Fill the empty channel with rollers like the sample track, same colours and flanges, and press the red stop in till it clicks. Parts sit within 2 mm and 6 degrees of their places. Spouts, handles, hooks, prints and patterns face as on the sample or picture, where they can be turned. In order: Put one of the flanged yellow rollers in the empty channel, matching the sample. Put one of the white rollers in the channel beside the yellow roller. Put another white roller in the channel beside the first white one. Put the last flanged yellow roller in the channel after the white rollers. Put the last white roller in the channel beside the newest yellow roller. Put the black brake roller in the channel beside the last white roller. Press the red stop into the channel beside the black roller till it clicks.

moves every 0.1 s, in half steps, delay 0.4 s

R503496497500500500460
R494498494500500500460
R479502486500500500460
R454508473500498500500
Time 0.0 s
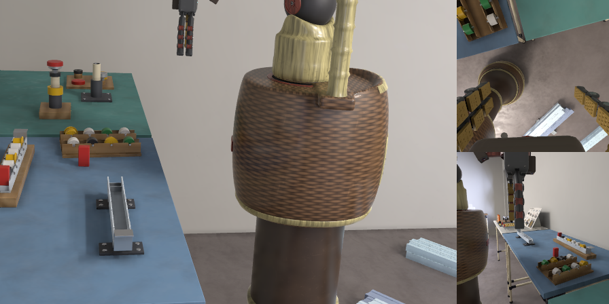C518 R475598802500600499502501600132e521452745

R429512460502494501500
R408516449501490503460
R401518444499490502460
R399520444499490502460
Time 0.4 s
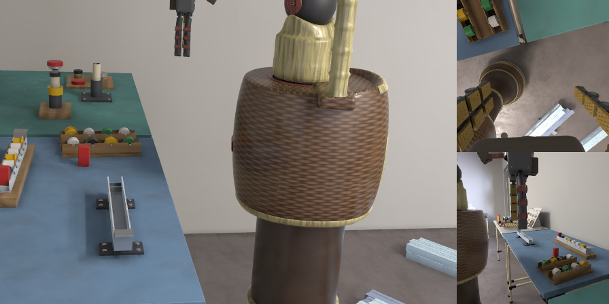C518 R469599798501600499502501600123e518453744

R398522446499490502460
R399524444499490502460
R399526444499490502460
R399528444499490502466
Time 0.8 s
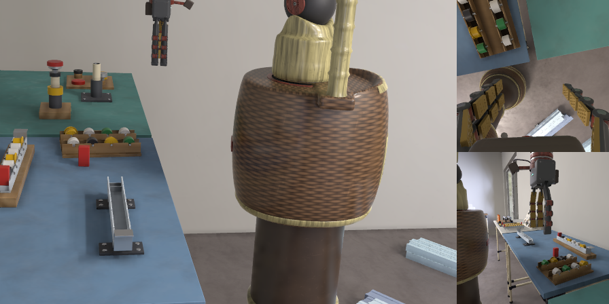C518 R451603789501600500496500600092e507458742

R401532444499490502500
R403534445501490503500
R402536447501490504500
R402542447499490504500
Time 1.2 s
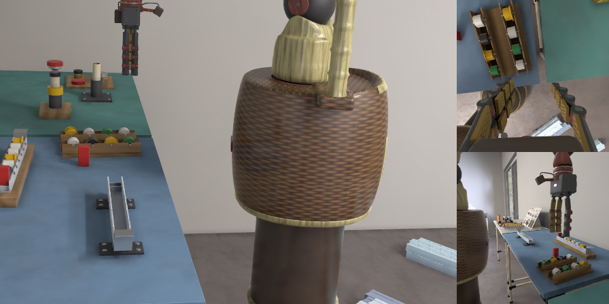C518 R428610777501600500488500599051e493465739

R406548448499490502500
R416558454499490502500
R427566460501490503500
R450564472501492504500
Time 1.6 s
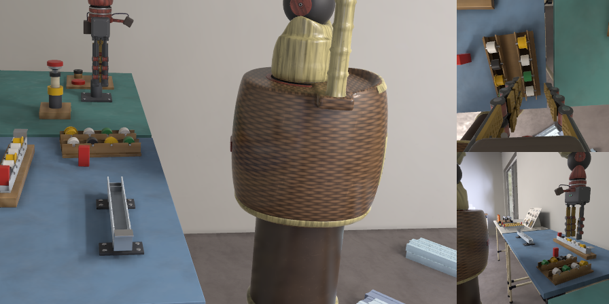C518 R410617768501600500482500598040e480475736

R474550483
R493528495
R501510498499500502500
hold
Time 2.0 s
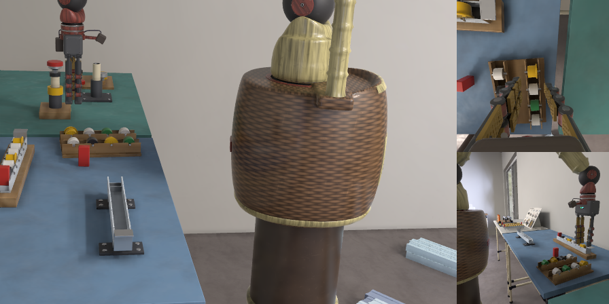C518 R395631760501600500476500597040e468488733

hold
hold
hold
hold
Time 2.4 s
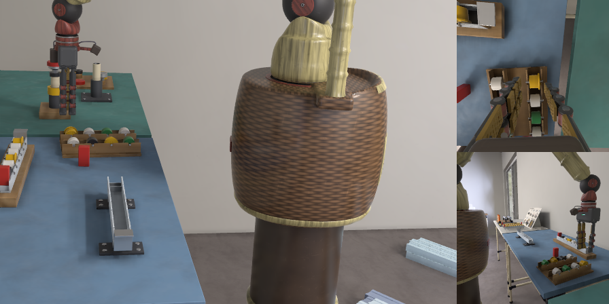C518 R394635759500600500475500597040e466491734

R505494498
R505492498
hold
hold
hold
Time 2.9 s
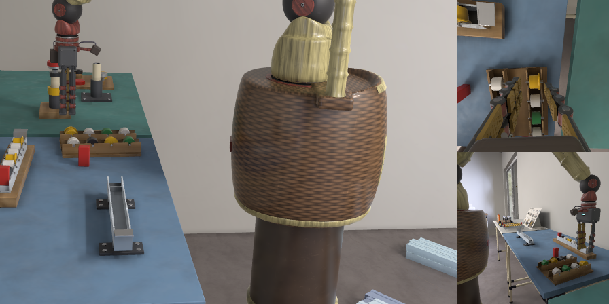C518 R394635759500600500475500597040e466491734

R508502503
R511508504
R513520505
R511532504
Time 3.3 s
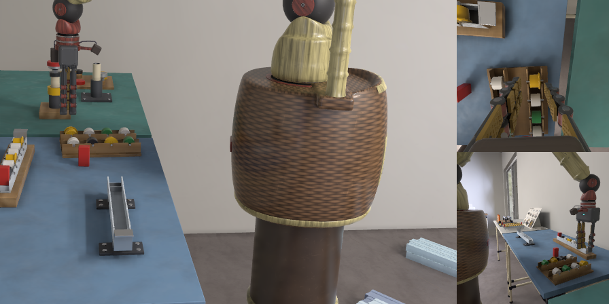C518 R394634759500600500475500597040e466491734

R509548503
R506554502
R502546501
R503530499502500501479
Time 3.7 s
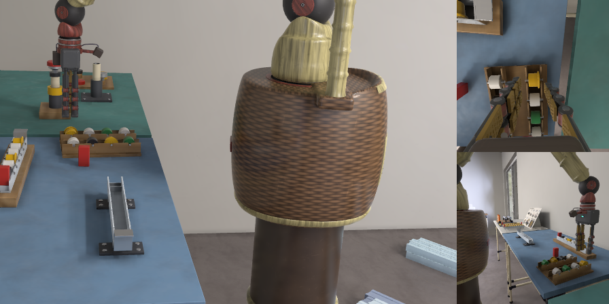C518 R396639760500600500475500597040e466493735

R503514499
R505506498
hold
hold
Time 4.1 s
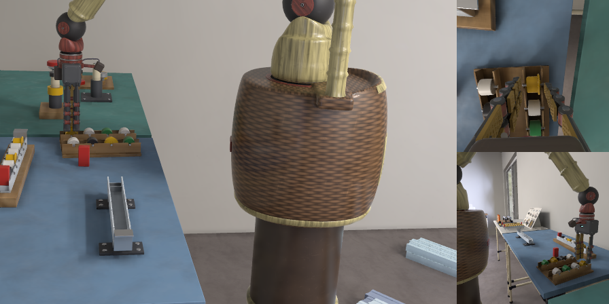C518 R396648761500600500475500597040e463500736

R501496498
hold
hold
R501496498500500500494
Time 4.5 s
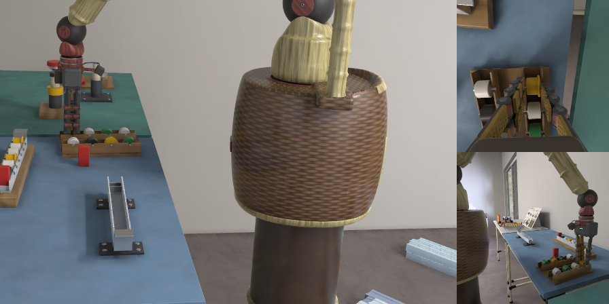C518 R396650761500600501475500597024e463501736

hold
hold
hold
R503482497
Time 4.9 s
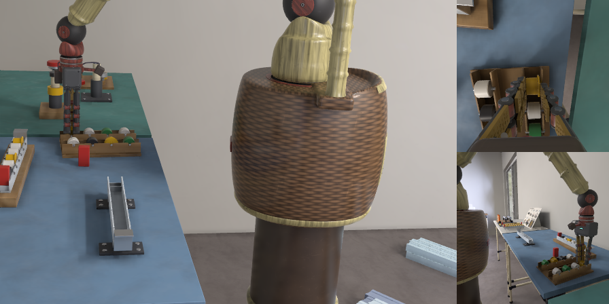C518 R396650761500600501475500597024e462501736

R503464497
R506438489
R510424476500498500500
R519424445500490500500
R529438417501482498500
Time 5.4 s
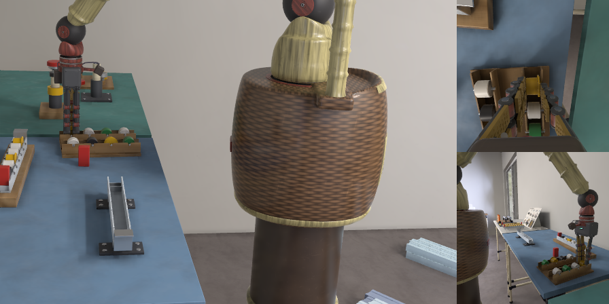C518 R396648761500600501475500597024e463499736

R536458396501476498500
R537472388499474497500
R539486387499472497500
R537490388498470499500
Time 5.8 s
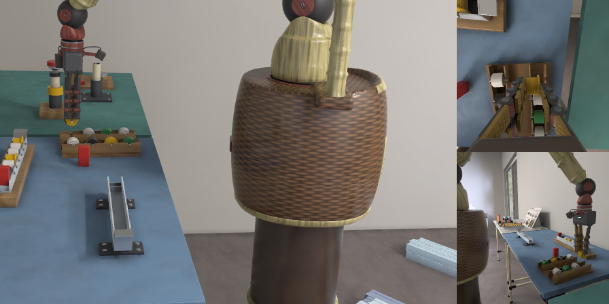C518 R400634751500600501469499595024e469486729

R539496387498470499500
R539496387498470499500
R541498387498470499500
R539498389498470499500
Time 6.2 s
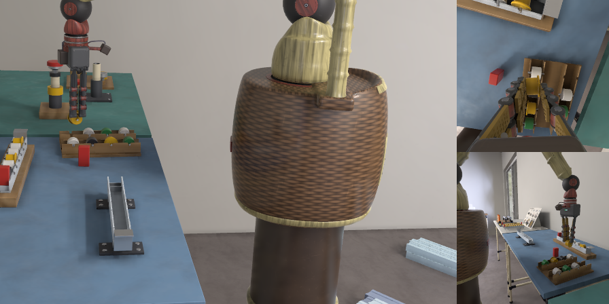C518 R406630732500600501454499589024e473478717

R539498389498470499500
R539498389498470499500
R541498389498472499500
R539498389498472499500
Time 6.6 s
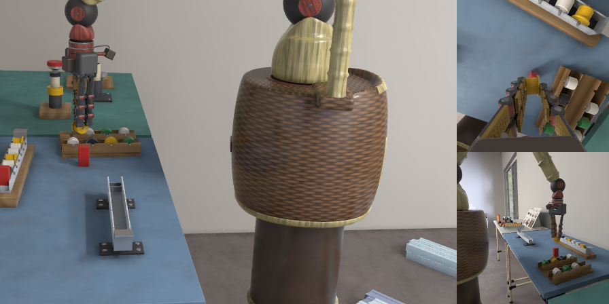C518 R415630706500600501434499575024e476474704

R539496389498470499500
R539496389498470499500
R540498391498470499500
R540498391496470499500
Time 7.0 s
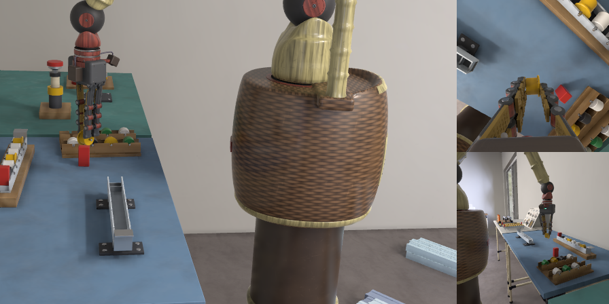C518 R421630686500600502422499563024e480472691

R538498390496470499500
R539496389498472499500
R539498389498472499500
R539496389498470499500
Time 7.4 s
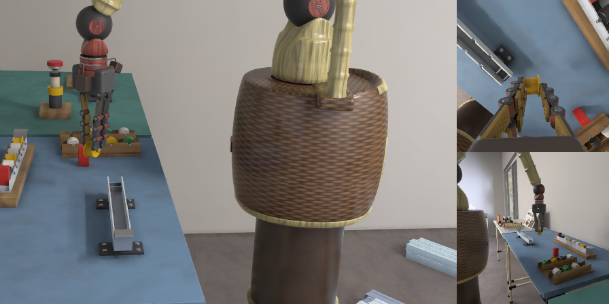C518 R429630664500600502411499545024e484471678

R541498389498470499500
R539496389498470499500
R539496389498470499500
R539496389496470499500
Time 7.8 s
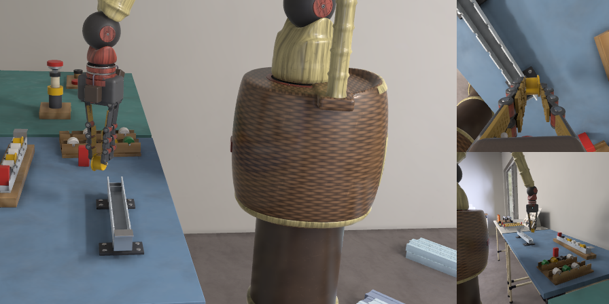C518 R437630638500600502403500523024e488472666

R539498389496472499500
R538498390498472499500
R536500396498474499500
R533504406497478501500
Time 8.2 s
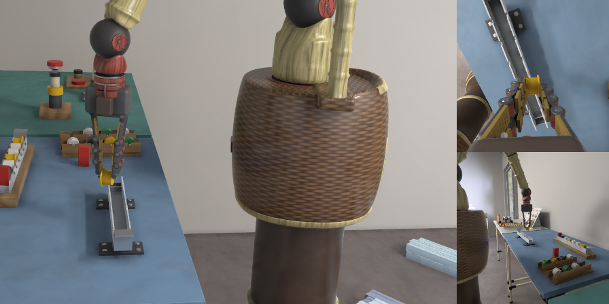C518 R444630619500600502400500505024e493474653

R525514435
R514518465
R504512489
R501502498498500499500
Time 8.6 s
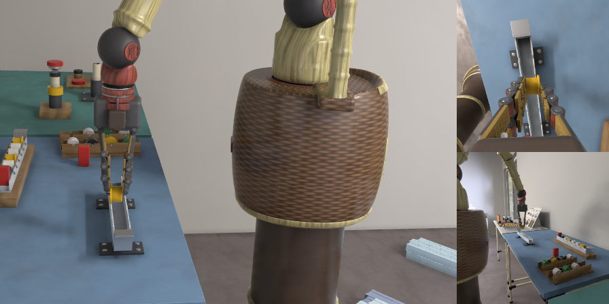C518 R452631594500600501401500484024e497479642

hold
R503496503
hold
R503500503
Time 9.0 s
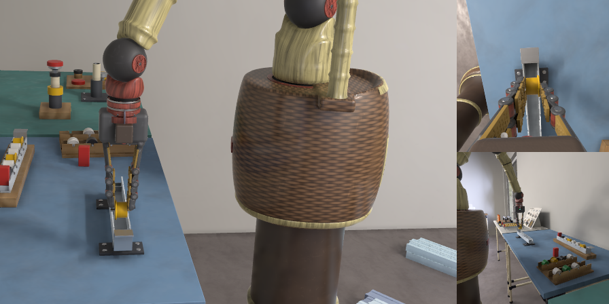C518 R454634589500600501402500483024e497482639

R504506508
R505520510
R506536508500498500500
R504540506
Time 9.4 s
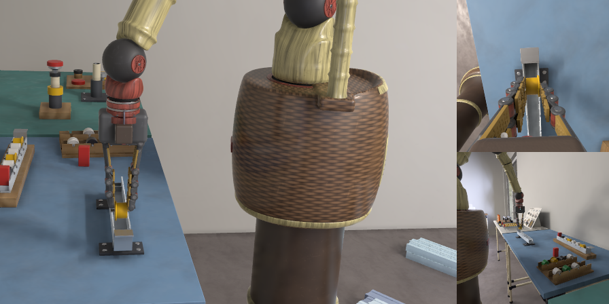C518 R454634589500600500402500483024e497482639

R503532503
R501518503
R503510503
R503506503500500500513
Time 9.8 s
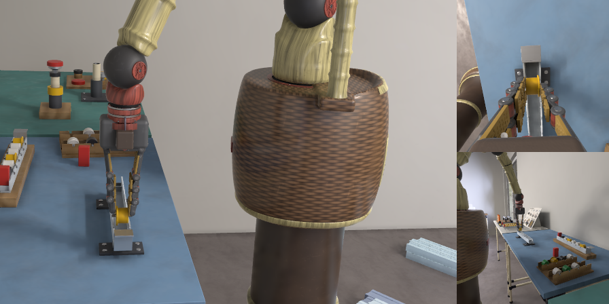C518 R454641591501600501402501482024e496486637

R504504501
R502500501
hold
hold
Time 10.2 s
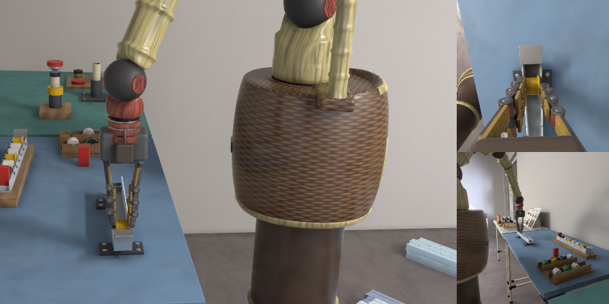C518 R455645591500600501402501482024e495488636

hold
R501496503
hold
hold
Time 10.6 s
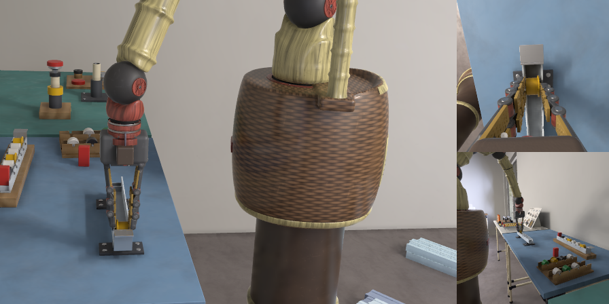C518 R455645591501600501402501482035e495489636

hold
hold
R502496505
hold
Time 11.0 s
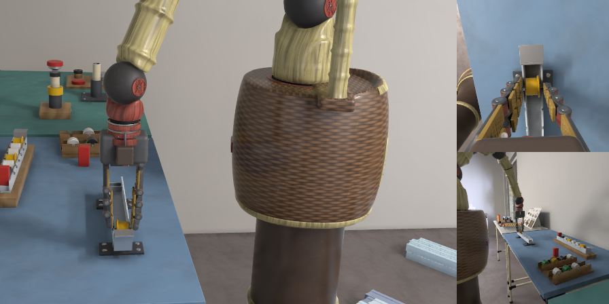C518 R454645591501600501402501482037e495489636

hold
hold
R501482503
R500466506500502500503
R493452527498504499500
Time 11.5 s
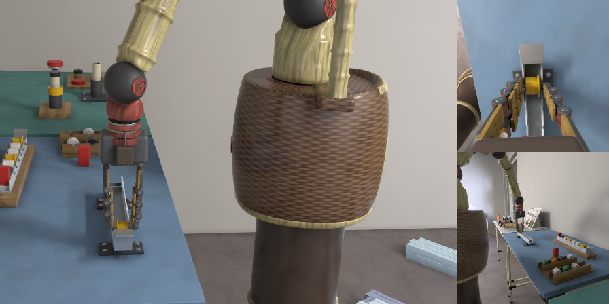C518 R454645591501600501402501482037e494489636

R485452556500508500500
R473462584500518500500
R467476601500526500500
R466488609500532500500
R464492608502532501500
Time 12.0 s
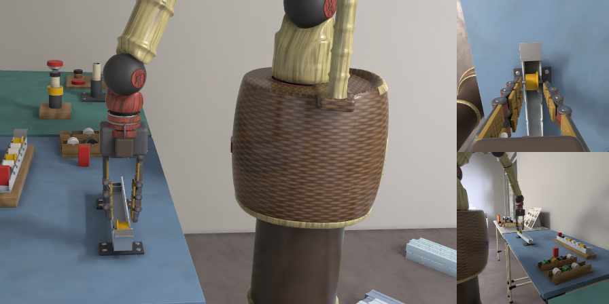C518 R453639594501600500401501484037e495482641

R464496608502532501500
R464498610502532501500
R466498611502532501500
R464496610502532501500
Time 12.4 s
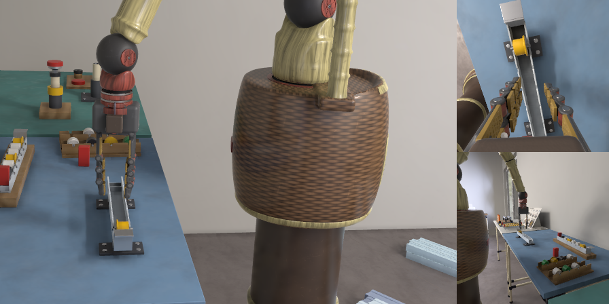C518 R446635614501600500400501502040e491477653

R462496610502532501500
R464496610502532501500
R464496610502534501500
R464496610502534501500
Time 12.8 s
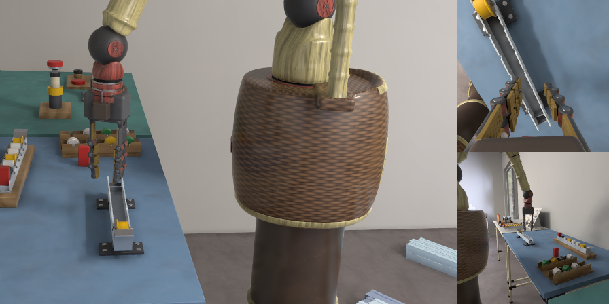C518 R438635638501600500404501527040e486475665

R464498610502532501500
R464496610502532501500
R464496610501532503500
R462496610501532503500
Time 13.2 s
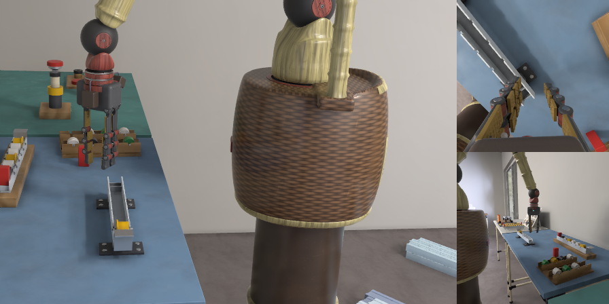C518 R431635657501600500411501546040e481475678

R464498610502532501500
R462496610502532501500
R462496610502532501500
R462496610502532501500
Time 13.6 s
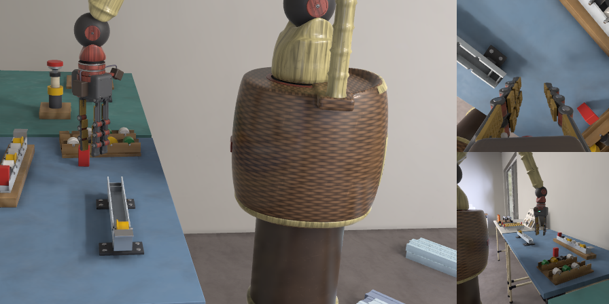C518 R423635682501600499426501567040e477475691

R466498611502532501500
R464496610502532501500
R464496610502532501500
R464500608502532501500
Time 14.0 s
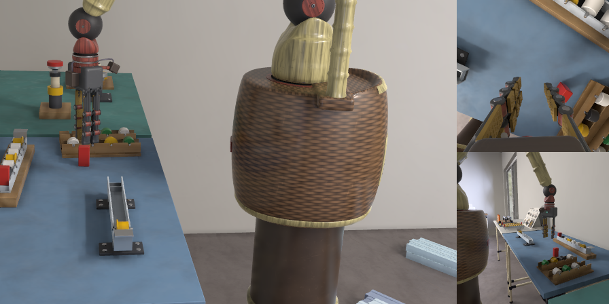C518 R416635701501600499440501580040e474478704

R469510601502530501500
R470516591501526503500
R478522562501516503500
R491524533502508501500
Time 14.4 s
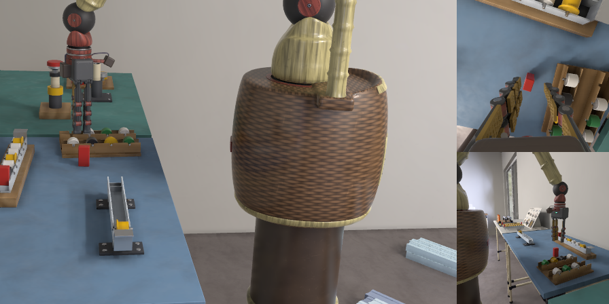C518 R408635723501600499460501591040e471482716

R499514510
hold
R501496496
hold
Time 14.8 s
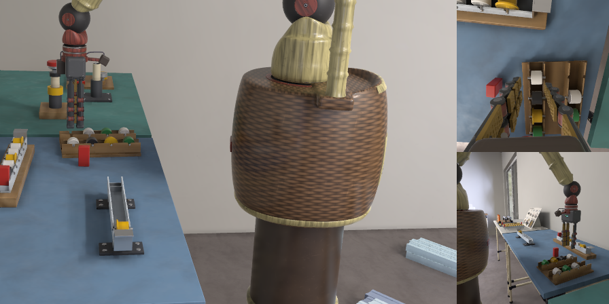C518 R402639739501600499474501597040e467488724

hold
hold
hold
R501496498
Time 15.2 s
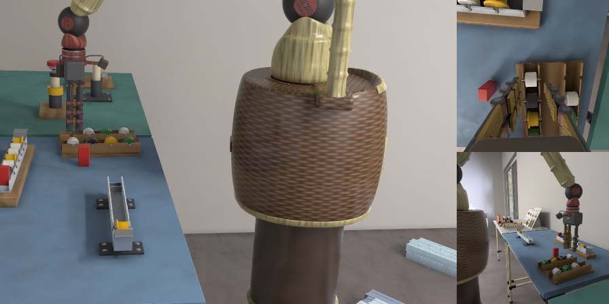C518 R402640740501600500475500597040e467489724

R501496496
hold
R503498499
hold
hold
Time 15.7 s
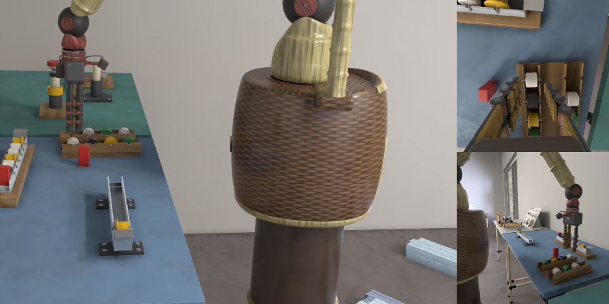C518 R402641740501600500475500597040e467489724

R503518499
R501538498499500502500
R503544497
R500530500499498502479
R503516499
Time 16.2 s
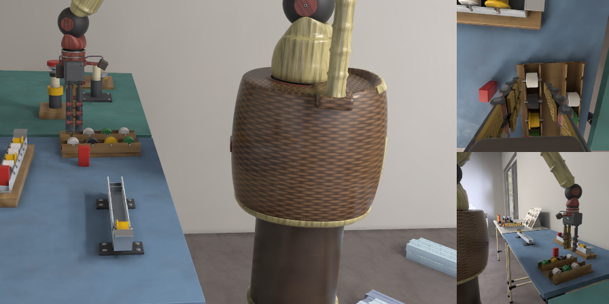C518 R402642739500600500475500597040e466490724

R503506499500500500500
hold
hold
hold
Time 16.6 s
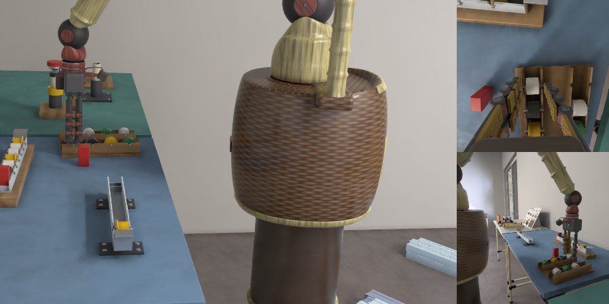C518 R402650739500600500474500597038e464495725

hold
hold
R502498501500500500494
hold
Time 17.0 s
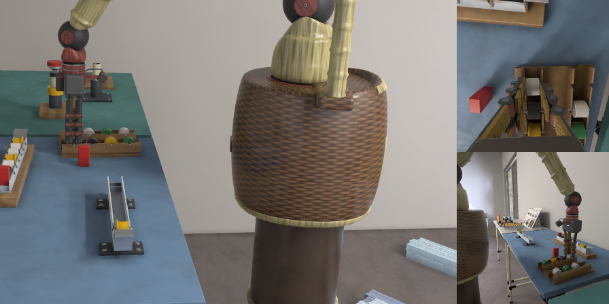C518 R402650739500600500474500597024e464495724

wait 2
R504484499
R505466498
R505438491
R510422476500498500500
R521422446500490500500
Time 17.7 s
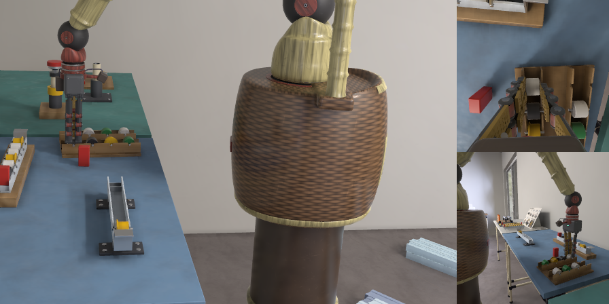C518 R402650739500600500474500597023e464495724

R533438416500480500500
R541458396500470500500
R541472389501464498500
R541484387499462497500
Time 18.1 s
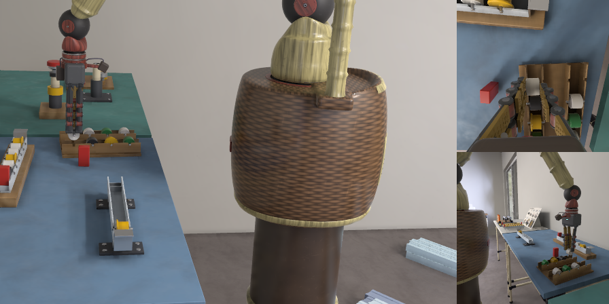C518 R404636734499600500472500596023e470484721

R542492385498462499500
R544496386498464499500
R543496388498464499500
R545498389498462499500
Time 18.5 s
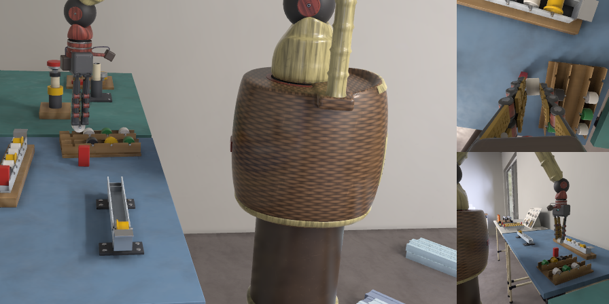C518 R411630713500600501451499587023e475476708

R543498388498462499500
R543498388498462499500
R543498388498462499500
R543498388498462499500
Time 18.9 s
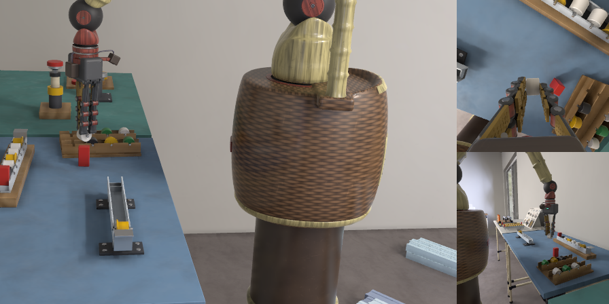C518 R420630690500600501430499571023e479472695

R543498388498464499500
R543498388498464499500
R543498388498462499500
R543496388498462499500
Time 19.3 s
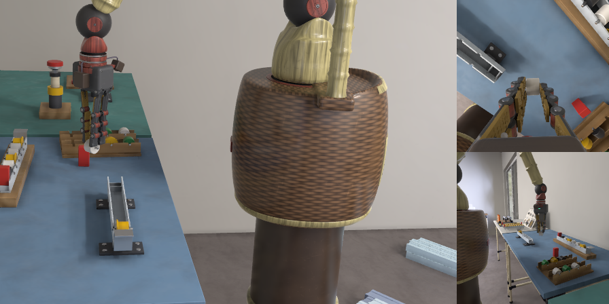C518 R428630667500600501414499551023e483471682

R543496388498462499500
R543498388498464499500
R543498388498464499500
R541500387498462499500
